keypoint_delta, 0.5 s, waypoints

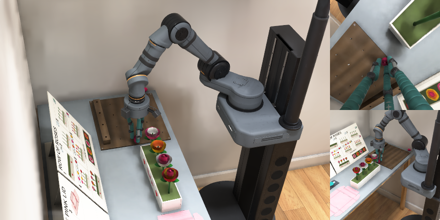R -59 1299 1412, 0 100 1, 29 0 -96, 22. Base. Camera 1332, 3 63 77, 100 -5 0

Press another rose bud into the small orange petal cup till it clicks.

R510373479500499497497500507 B500500500
